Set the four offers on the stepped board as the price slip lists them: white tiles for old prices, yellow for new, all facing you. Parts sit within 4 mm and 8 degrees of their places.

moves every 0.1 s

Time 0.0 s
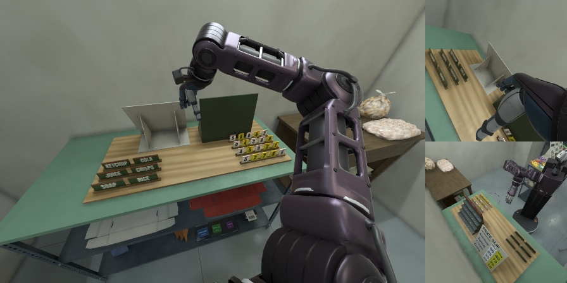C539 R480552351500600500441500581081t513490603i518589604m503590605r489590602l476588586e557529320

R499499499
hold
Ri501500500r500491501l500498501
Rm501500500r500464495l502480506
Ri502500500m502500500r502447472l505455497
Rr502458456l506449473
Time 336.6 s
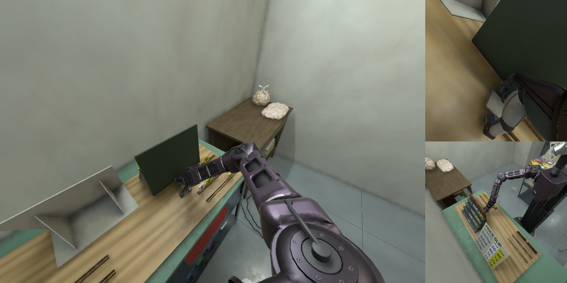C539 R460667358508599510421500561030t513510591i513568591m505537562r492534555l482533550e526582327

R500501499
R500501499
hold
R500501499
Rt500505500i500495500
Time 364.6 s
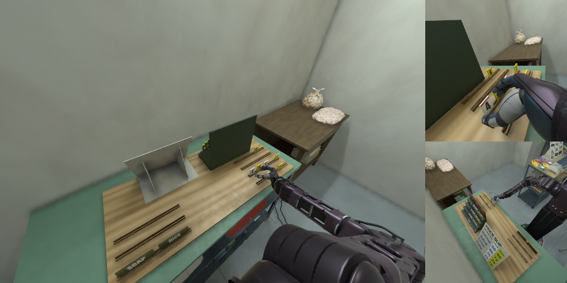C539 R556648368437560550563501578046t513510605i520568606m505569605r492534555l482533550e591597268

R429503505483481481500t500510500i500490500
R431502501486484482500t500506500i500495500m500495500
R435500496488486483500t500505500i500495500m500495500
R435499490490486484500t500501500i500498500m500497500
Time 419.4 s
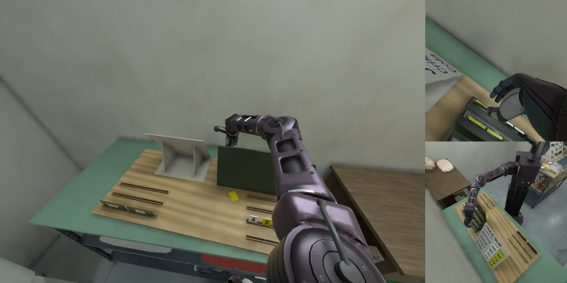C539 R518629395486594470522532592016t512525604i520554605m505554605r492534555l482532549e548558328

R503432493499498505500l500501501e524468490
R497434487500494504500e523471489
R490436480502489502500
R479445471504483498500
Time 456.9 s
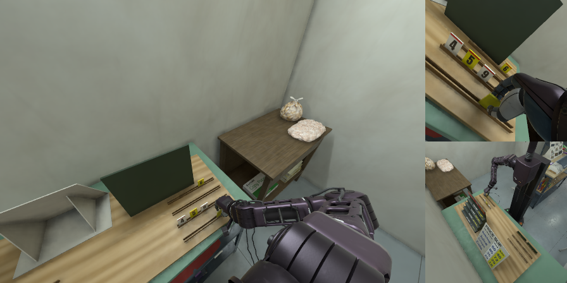C539 R507659322494599509445489583015t513527604i520555605m505555605r492534555l482533550e585592292

Rt500501500m500499500
R499500500t500502500i500496500m500496500
Rm500496500
Ri500496500m500496500
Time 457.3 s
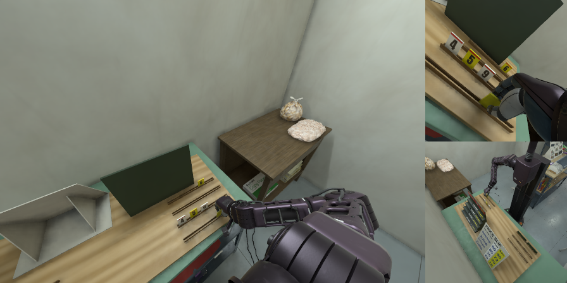C539 R507659322494599509445489583011t513528604i520552605m505552605r492534555l482533550e585592292

Rt500502501i500496500m500496500
Ri500496500m500496500
Rt499503500i500496500m500495500
Rt499505500i500496500m500495500
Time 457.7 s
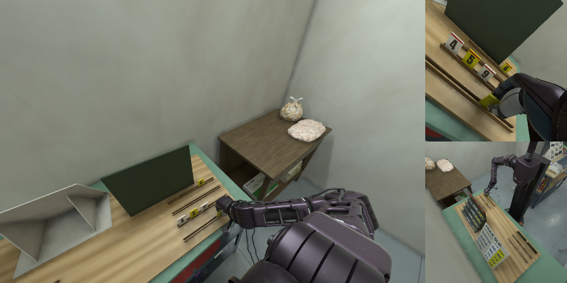C539 R507659322494599509445489583003t513531605i520547605m505546605r492534555l482533550e585592292

Rt500505500i500496500m500495500
R499499500t500499500i500495500m500501500
R499494500t501505498i499499499m500498498
R499488500t501510496i499497498m500496497r500500498l500500498
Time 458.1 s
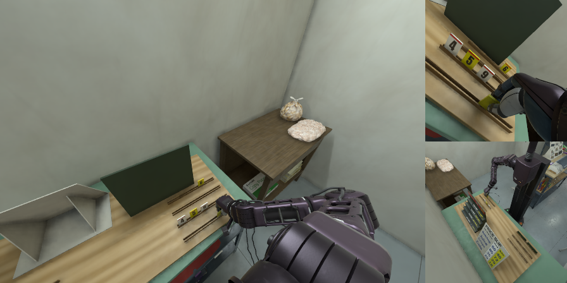C539 R507657322494599509445489583001t513531605i520545606m505545605r492534555l482533550e585591292

R499478499t501512496l501500498
R499471500i499496498m499495498r500500497
R498467501l501501498
R497468503r500500498
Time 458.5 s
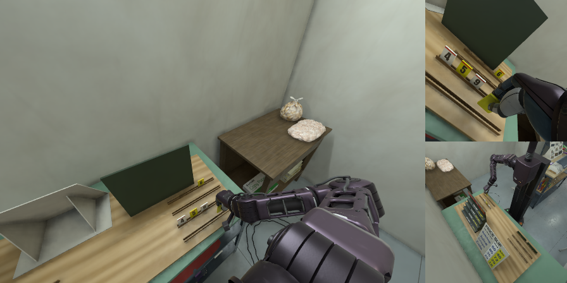C539 R507646322494599509445489583000t513533604i520545605m505545605r492534552l483533547e586584296

R495475504r500500498l500500498
R495483505
R496491503r500500498l500500498
hold
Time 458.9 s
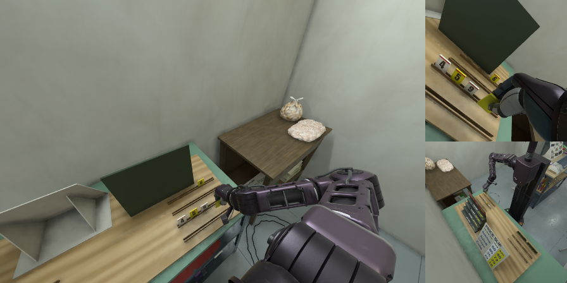C539 R505640324494599509445490583000t513533604i520545605m505545605r492534550l482533545e586579299

hold
Rt500509497r500501498l500501499
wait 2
R499500500
R499501500
hold
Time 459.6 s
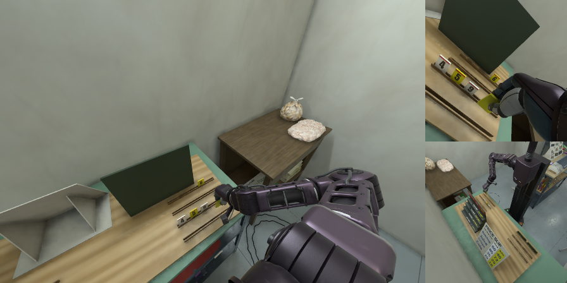C539 R505640324494599509445489583000t512533604i520545605m505545605r492534548l482535544e586579299

hold
hold
B500500503
B500500510
B500500521
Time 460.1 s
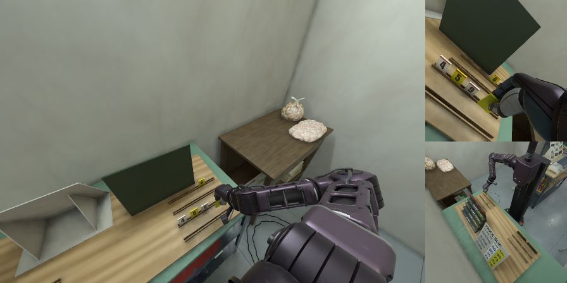C539 R505640324494599509445489583000t512533604i520545605m505545605r492534548l482535544e586579299

B500500533
B500500544
B500500554
B500501561
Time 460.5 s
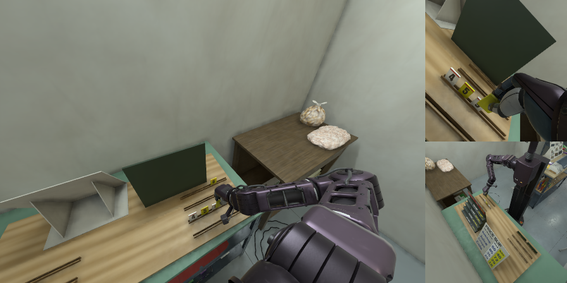C539 R505640324494599509445489583000t512533604i520545605m505545605r492534548l482535544e586579299

B500501568
B500500574
B500500577
B500500579
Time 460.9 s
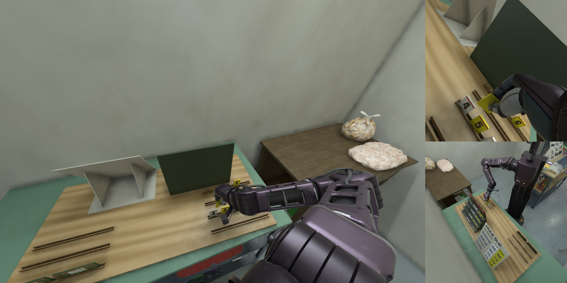C539 R505640324494599509445489583000t512533604i520545605m505545605r492534548l482535544e586579299

B501501579
B501501577
B500500572
B500500567
